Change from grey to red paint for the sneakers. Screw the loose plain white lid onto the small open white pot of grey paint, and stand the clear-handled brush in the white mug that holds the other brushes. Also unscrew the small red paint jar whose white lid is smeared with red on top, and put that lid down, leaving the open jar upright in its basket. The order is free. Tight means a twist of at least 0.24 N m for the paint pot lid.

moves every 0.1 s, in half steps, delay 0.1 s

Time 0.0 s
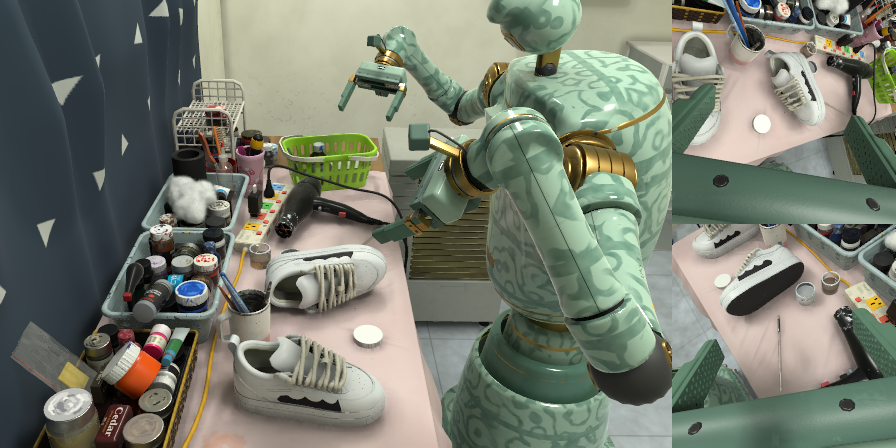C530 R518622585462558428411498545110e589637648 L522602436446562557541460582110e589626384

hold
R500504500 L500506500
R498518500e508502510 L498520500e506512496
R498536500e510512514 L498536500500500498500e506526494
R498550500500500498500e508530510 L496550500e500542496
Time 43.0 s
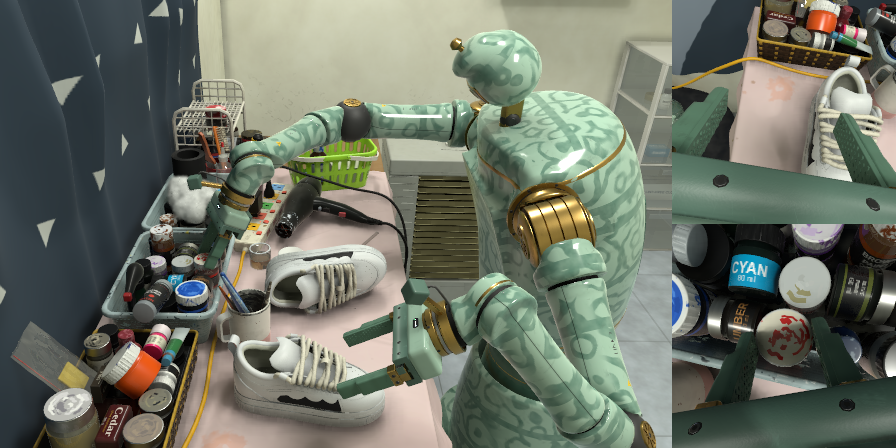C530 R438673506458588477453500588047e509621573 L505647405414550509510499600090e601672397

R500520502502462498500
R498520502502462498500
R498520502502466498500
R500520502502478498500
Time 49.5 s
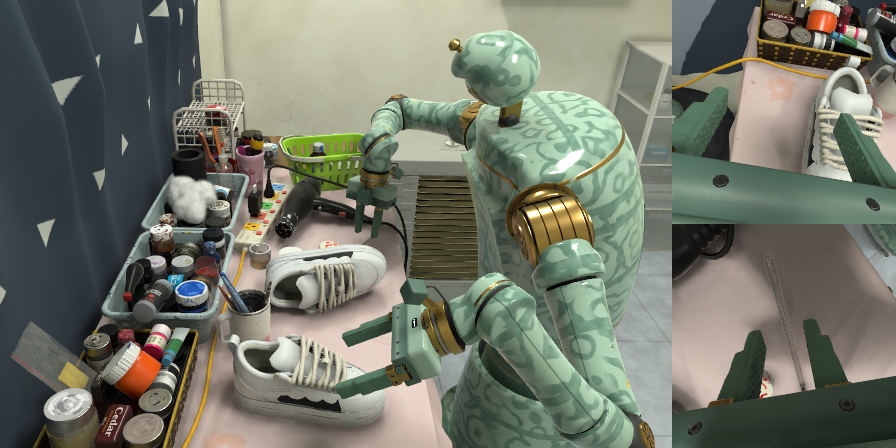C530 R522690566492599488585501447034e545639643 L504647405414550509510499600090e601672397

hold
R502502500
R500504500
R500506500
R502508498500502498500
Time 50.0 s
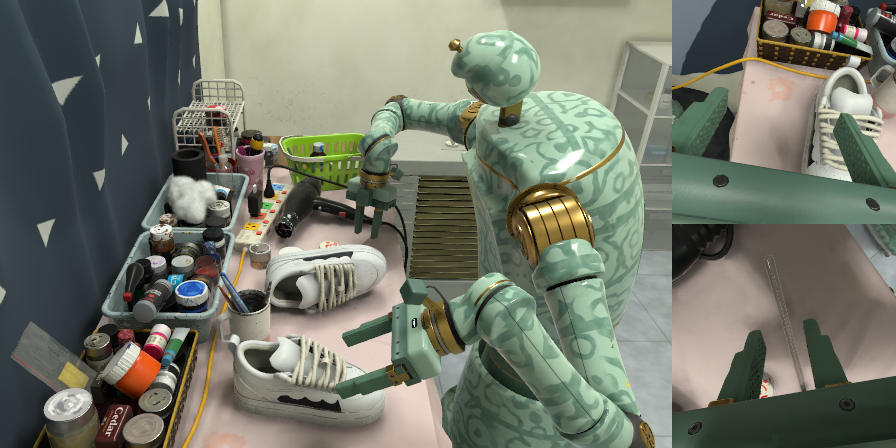C530 R522691566492599488585501447034e545640643 L505647405414550509510499600090e601672397

R502510498
R502510500
R502510500
R500510500
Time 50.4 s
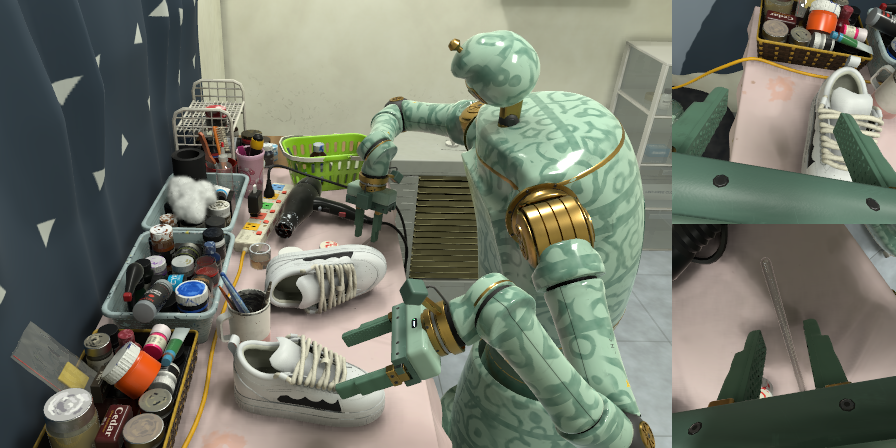C530 R523693566493599488585500447034e545641642 L505647405414550509510499600090e601672397

R500510500
R500508500
R500508500
R500510500
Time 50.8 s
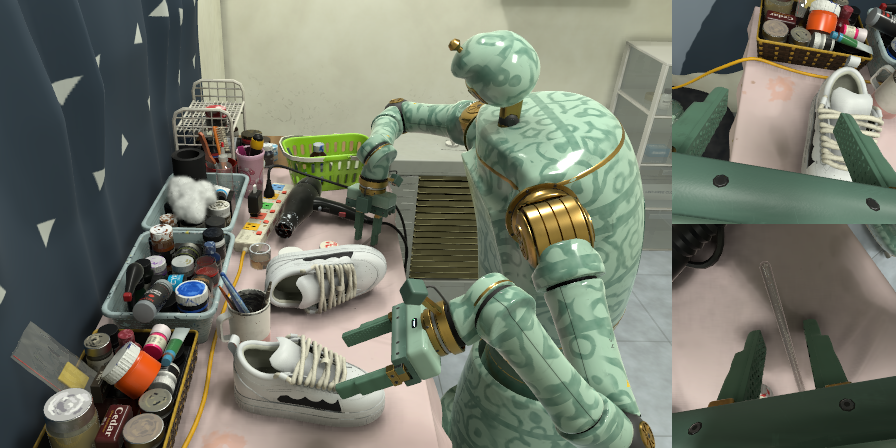C530 R522695565493599488585500447034e545642642 L505647405414550509510499600090e601672397

R502510500
R502510500
R502500500
hold
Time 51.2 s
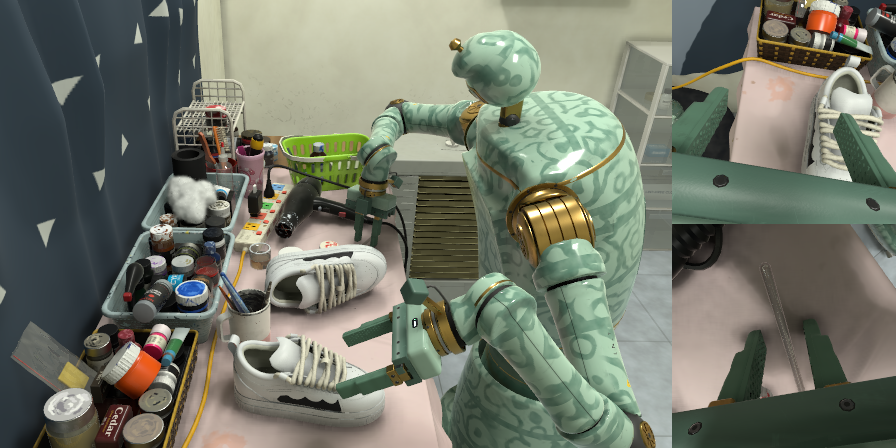C530 R522696565493599488585500447034e545642642 L505647405414550509510499600090e601672397

hold
hold
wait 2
R502498500500500500466
hold
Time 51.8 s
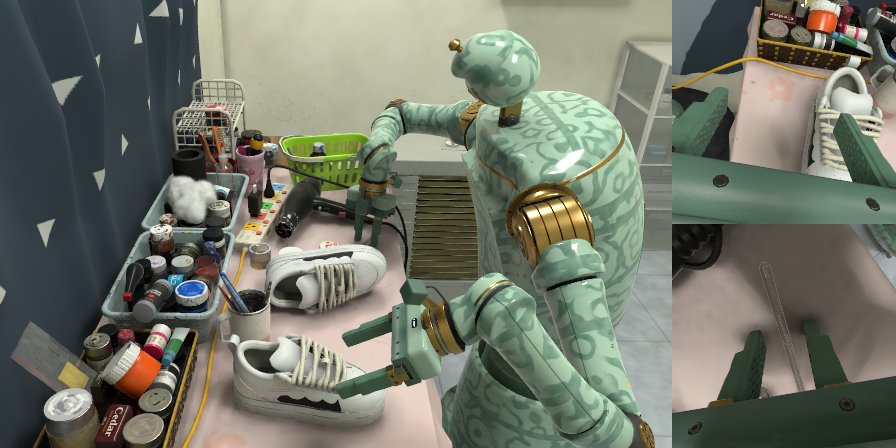C530 R522696565493599488585500447032e545642642 L505647405414550509510499600090e601672397

hold
hold
hold
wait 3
R500472500
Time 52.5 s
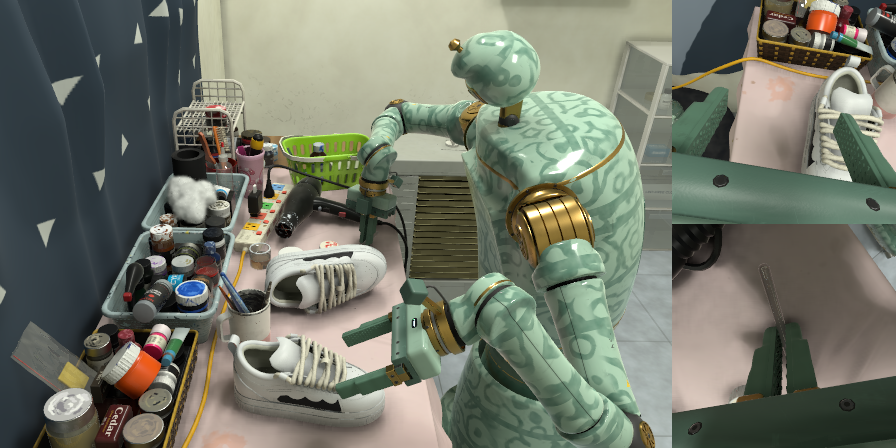C530 R522696565493599488585500447006e545642642 L505647405414550509510499600090e601672397

R500442500500498500500
R502414498500488500500
R502398498500476502500
R500390494498464504500
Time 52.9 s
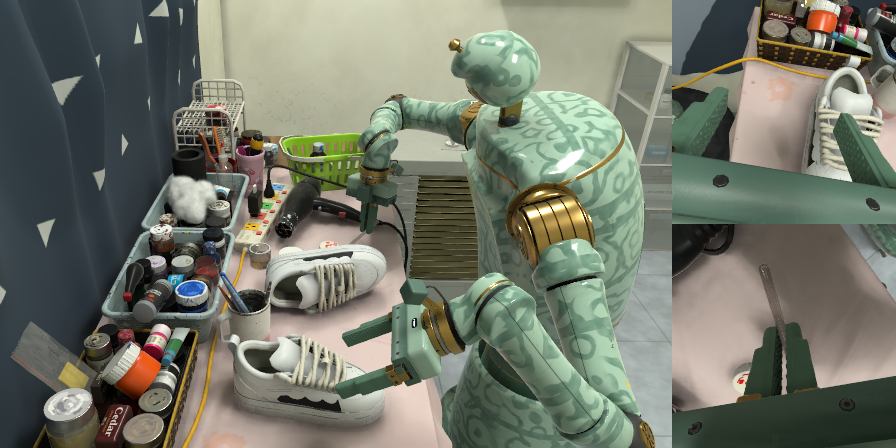C530 R522683565493599488587500451006e543635642 L504647405414550509510499600090e601672397

R494390486496454504500
R484400466494442506500
R472412444492430510500e450454462
R460428426488422512500
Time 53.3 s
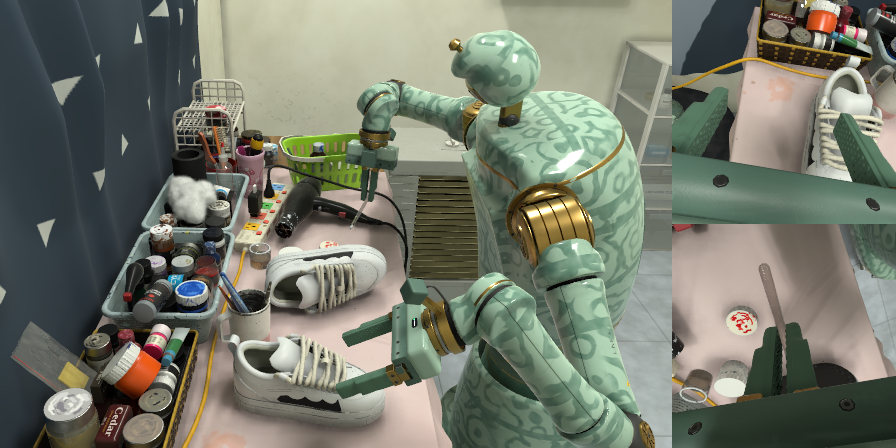C530 R520662561494598483599503485006e536625638 L505647405414550509510500600090e601672397

R452442416486418516500
R448450412484418518500
R448450410484420522500
R448450410482422524500
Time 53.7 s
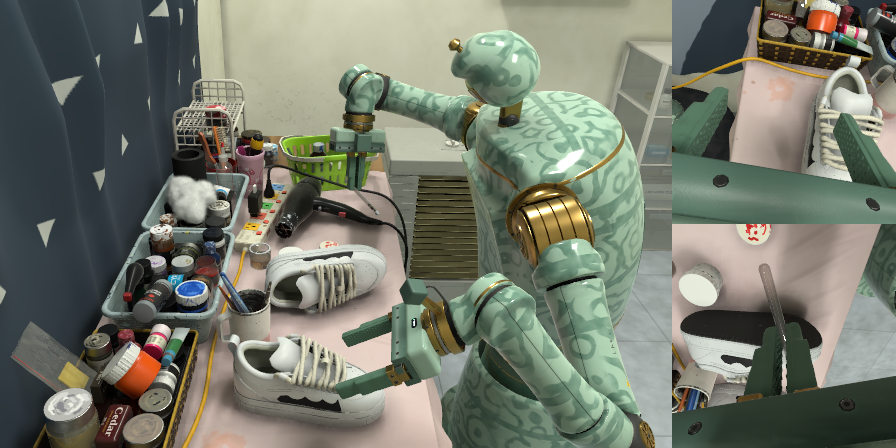C530 R510650544498596471590514541006e524620625 L504647405414550509510500600090e601672397

R448452408480420528500
R448454408478420530500
R446456406478422534500
R446458406476424538500
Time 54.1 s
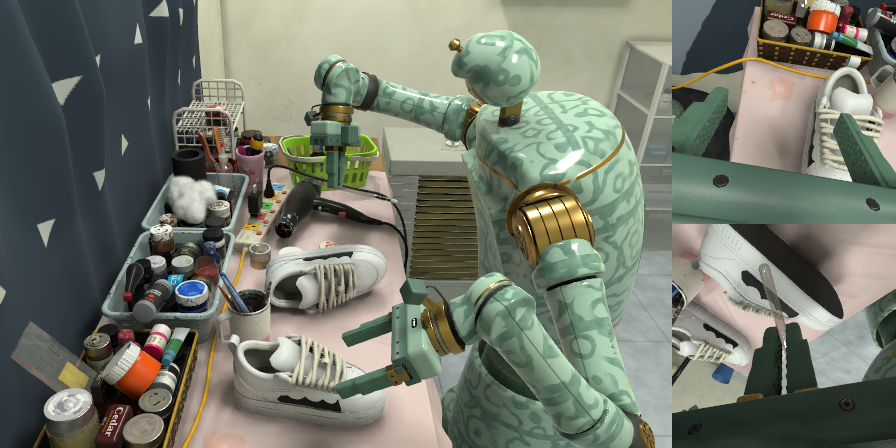C530 R500640525501591458549536580006e516616611 L504647405414550509510500600090e601672397

R446462406472424540500
R444464406470424544500
R444468404468424548500
R444470402466428552500
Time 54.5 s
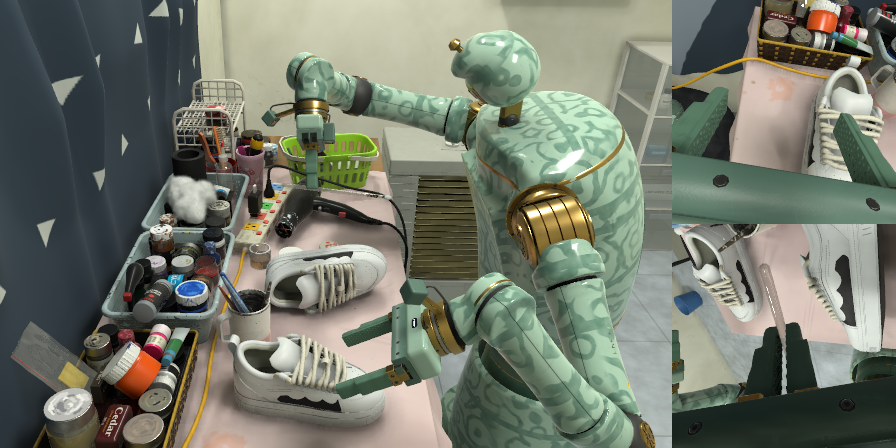C530 R488632505505582443488557581006e511616596 L504647405414551509510500600090e601672397

R444474402462432554500
R444480404460434558500
R444484406458438562500
R444484406458444564500
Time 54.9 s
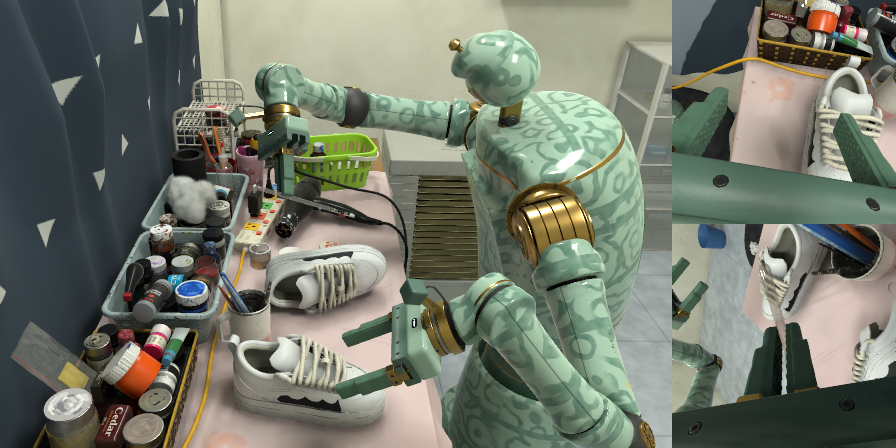C530 R477627484510567427432558544006e509618578 L504647405414551509510500600090e601672397

R446488408456450566500
R452494418458456564500
R458498432462464560500
R468510448466472554500
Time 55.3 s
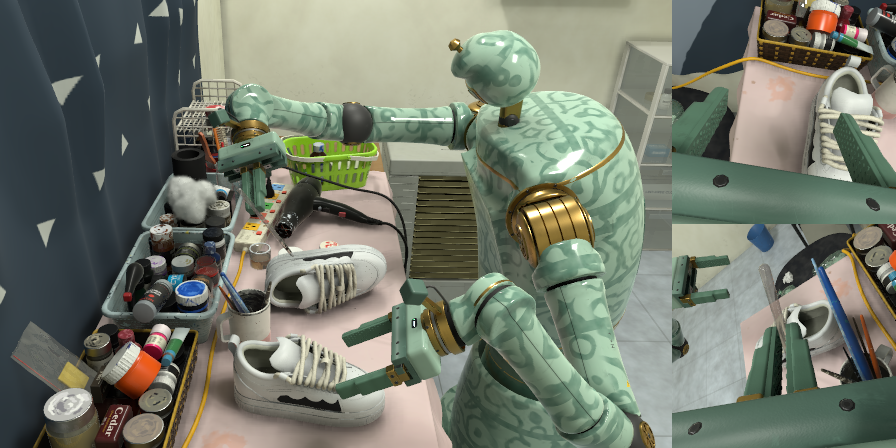C530 R467625466515548414404527499006e512619558 L504647405414551509510499600090e601672397

R482526470472478546500
R492532488480486534500
R496520498490494518500
hold
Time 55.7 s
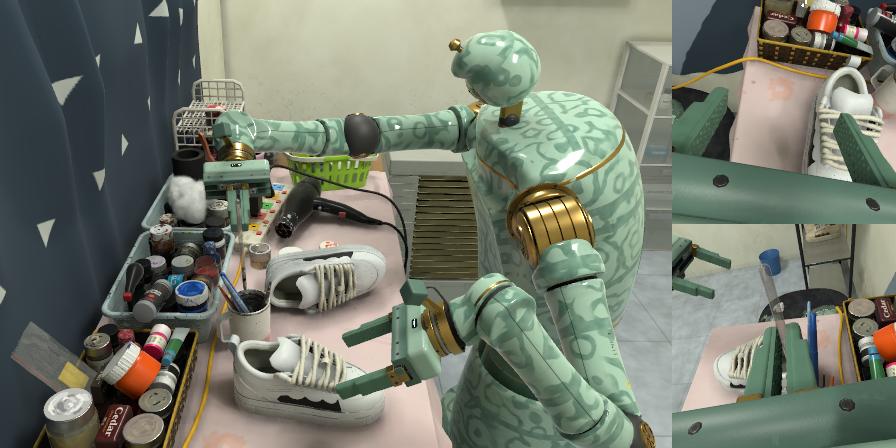C530 R464629461515536408402497482006e513624553 L504647405414551509510499600090e601672397

hold
hold
R500514506
R500530510
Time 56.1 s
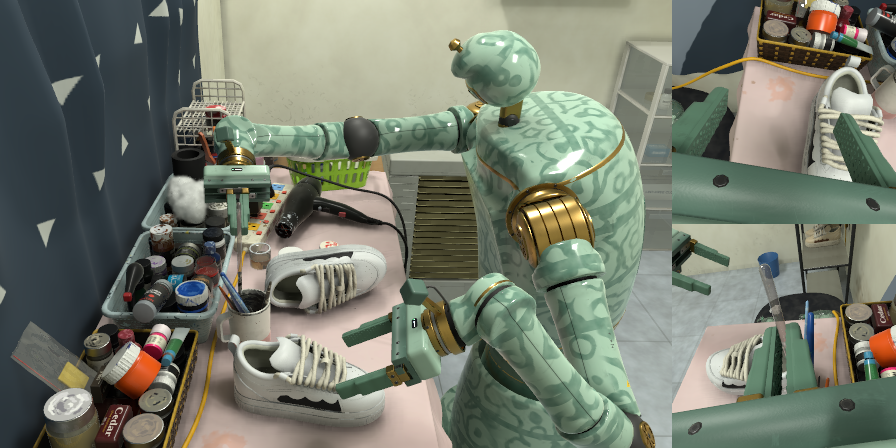C530 R464630461515536408402496482006e513624554 L504647405414550509510499600090e601672397

R498546512
R498554514500498498500
R498560514
R496562514
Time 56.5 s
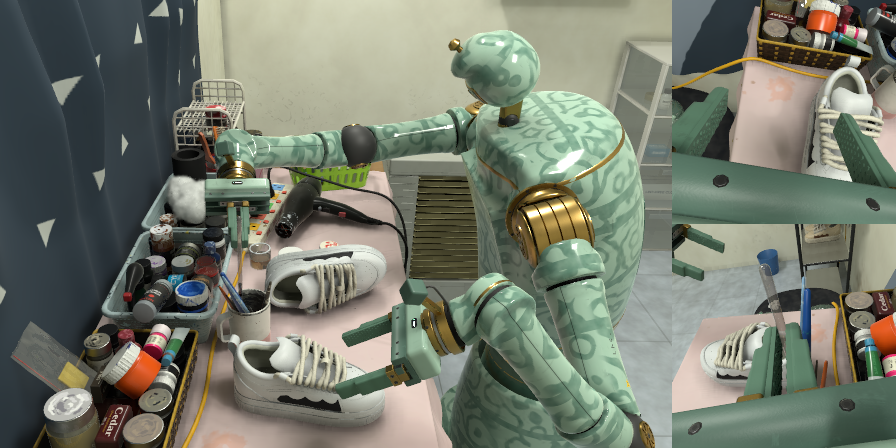C530 R463640463516536408402497482006e512632557 L504647405414550509510499600090e601672397

R496560514
R496558514
R498548512
R498534508
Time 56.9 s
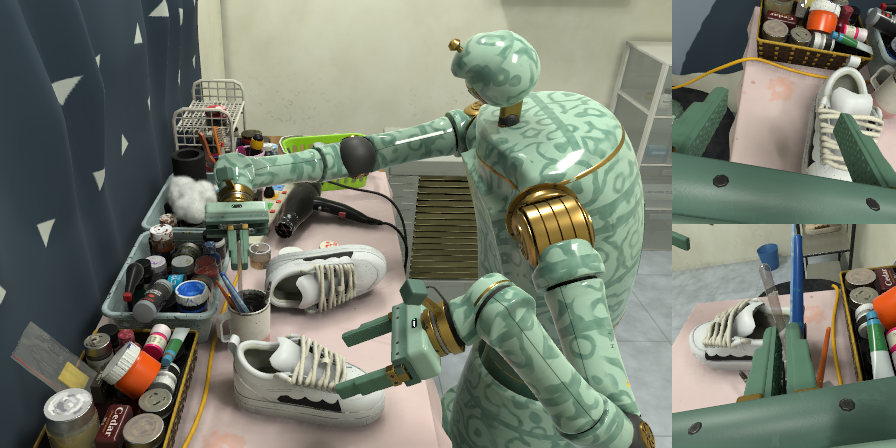C530 R462651466516536408402497481006e513637558 L504647405414550509510499600090e601672397

R500516504
hold
hold
hold
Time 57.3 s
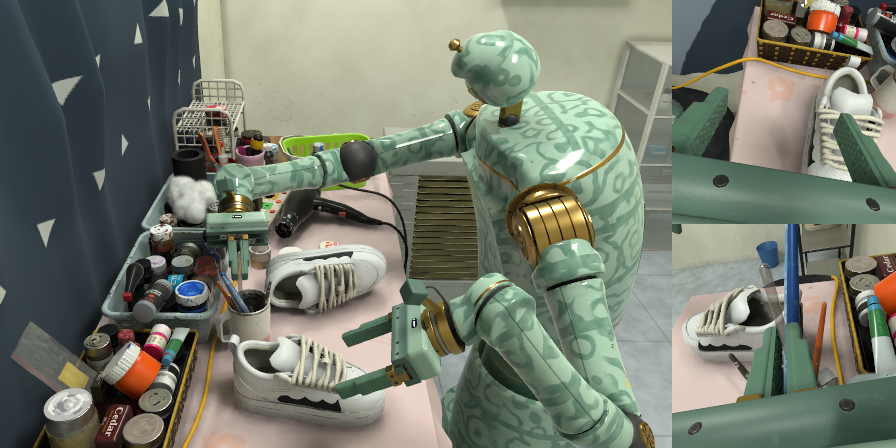C530 R462656467516536408402497481006e513639558 L504647405414550509510499600090e601672397

R500500502
R500504502
R500506502
R500508502
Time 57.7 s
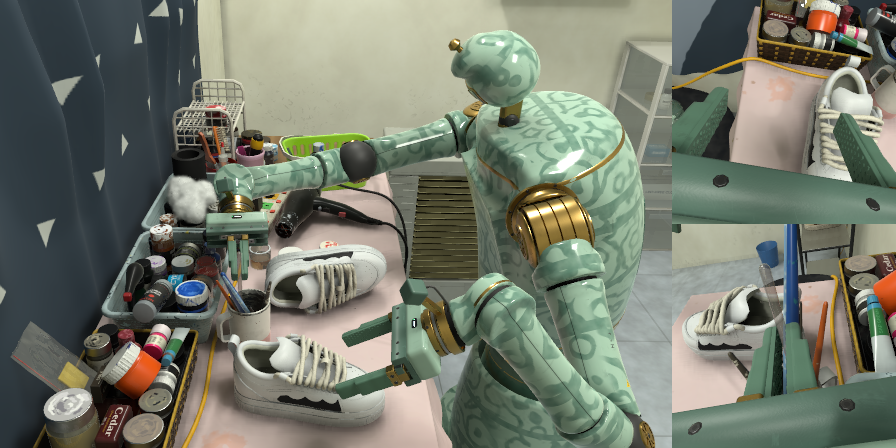C530 R462656467516536408402497481006e513639558 L504647405414550509510499600090e601672397

R500510502
R500510504
R500510504500500502500
R500510504
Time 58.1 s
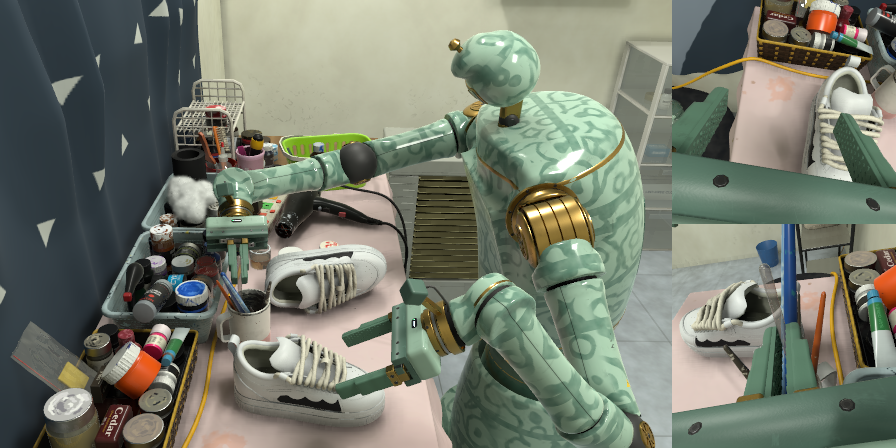C530 R462658467516536408402497481006e513640558 L504647405414550509510499600090e601672397

R500498500500500500500
hold
hold
hold
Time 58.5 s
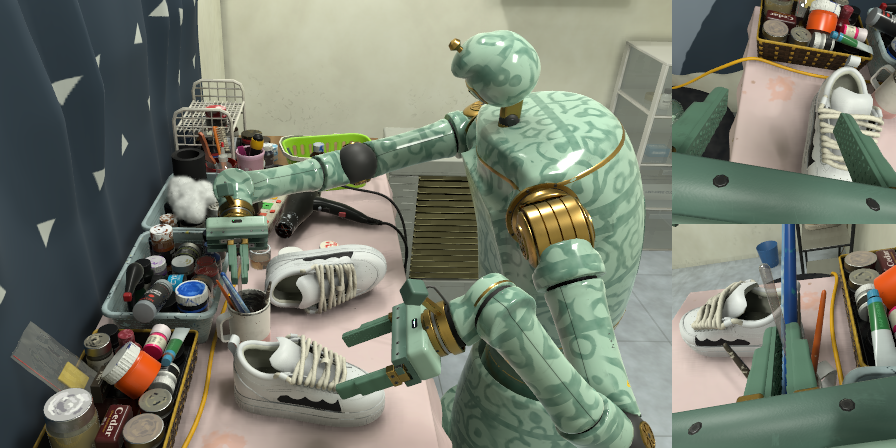C530 R462658467517535408402497481006e513640558 L504647405414551509510499600090e601672397

hold
hold
R502498500500500502524
hold
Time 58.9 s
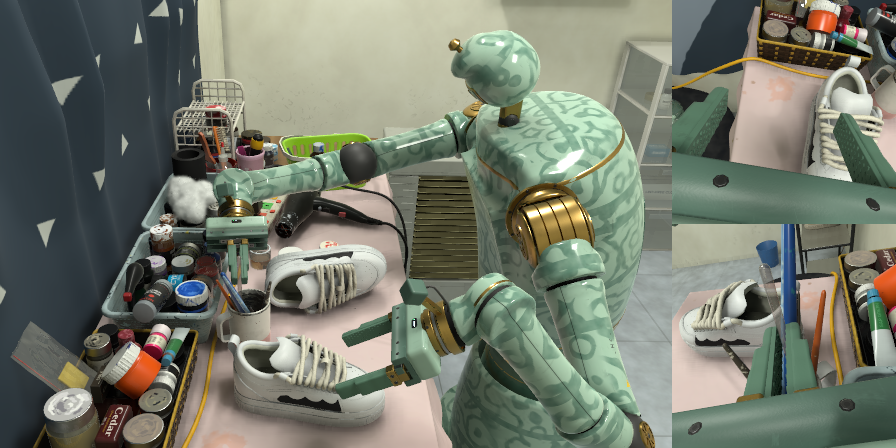C530 R462658467516536408402497481006e513640558 L504647405414550509510499600090e601672397

hold
hold
hold
hold
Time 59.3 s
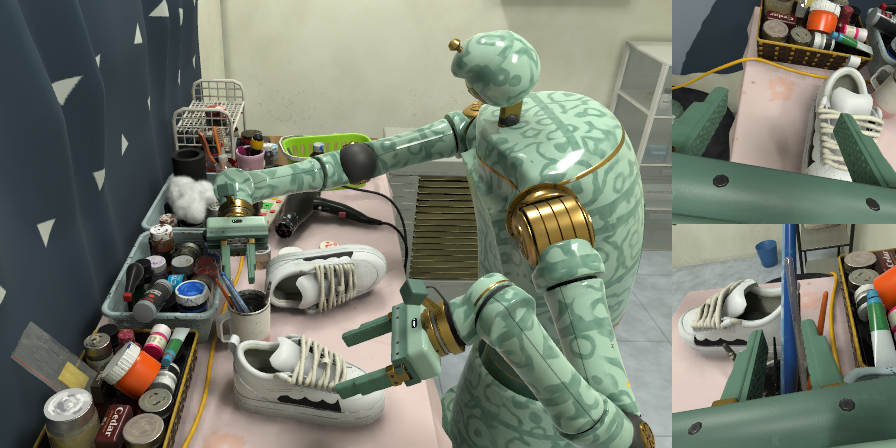C530 R462658467516536408402496481030e513640558 L504647405414550509510499600090e601672397

R500496508
R496490526
R494476544
R492456554
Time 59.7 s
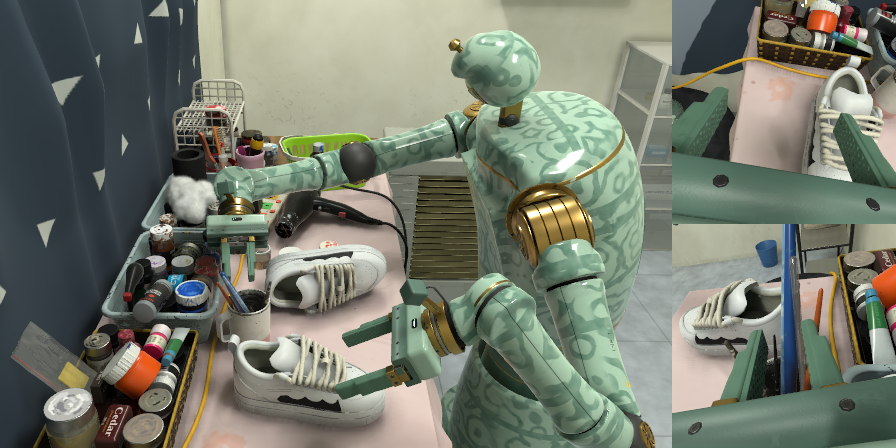C530 R461657471516536408402496481030e512641563 L504647405414550509510499600090e601672397

R494438554
R496426544
R496426534
R498436524
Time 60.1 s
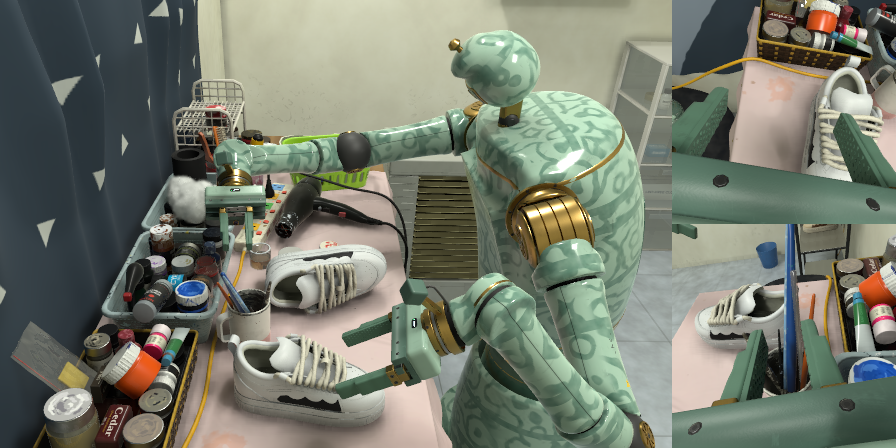C530 R460644481516536408402496482030e510635572 L504647405414550509510499600090e601672397

R500456516
hold
R500494502
hold
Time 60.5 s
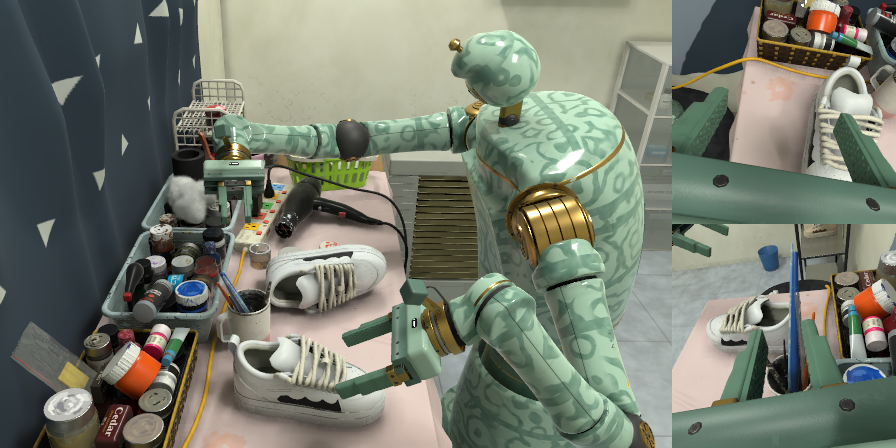C530 R459637484516536408402496481030e510633573 L504647405414550509510499600090e601672397

hold
hold
hold
hold
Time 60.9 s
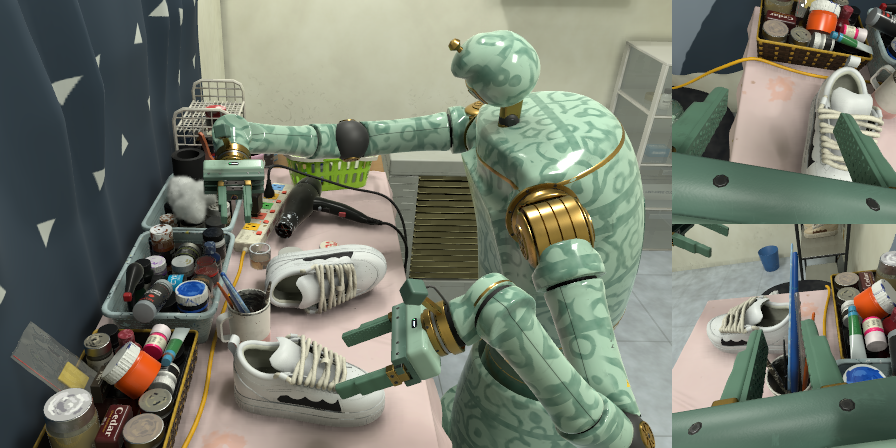C530 R459637483516536408402496481030e510632573 L504647405414550509510499600090e601672397

hold
hold
hold
hold
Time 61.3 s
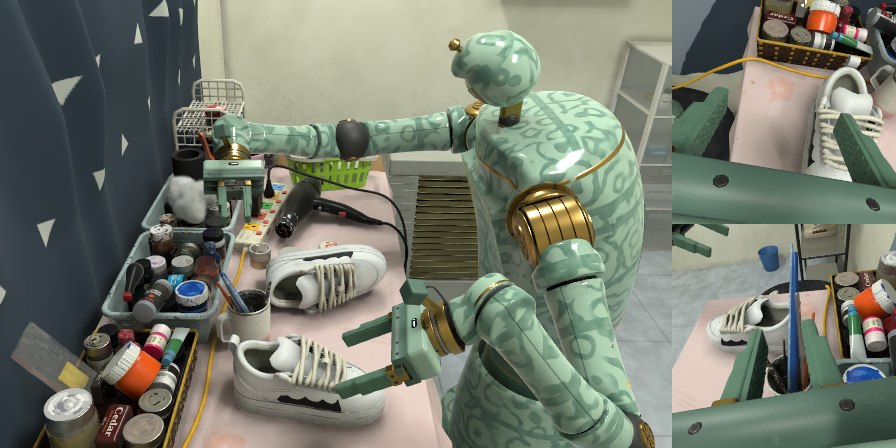C530 R459637483516536408402496481030e510632573 L504647405414550509510499600090e601672397

done
